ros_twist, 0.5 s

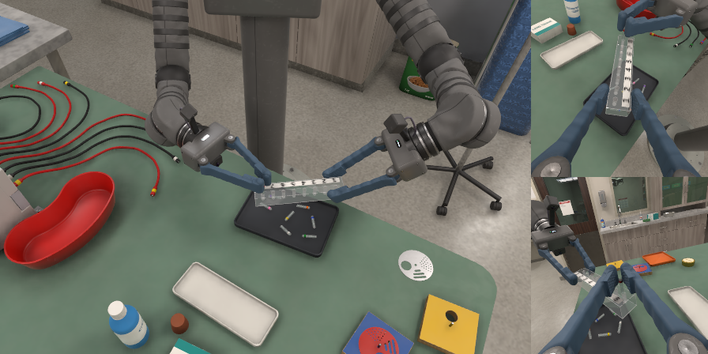R 662 52 1018, 56 83 0, 83 -56 -1, 5. L 635 190 987, 14 -80 -59, -98 -17 0, 33. Camera 1121 103 1577, -64 -6 -77, -9 100 0

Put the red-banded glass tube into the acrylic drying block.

right_twist: {linear: {x: 0.000, y: -0.002, z: 0.000}, angular: {x: 0.00, y: 0.00, z: 0.00}}
right_gripper: {position: 0.006}
left_twist: {linear: {x: 0.000, y: 0.000, z: -0.007}, angular: {x: -0.05, y: -0.02, z: 0.00}}
left_gripper: {position: 0.023}
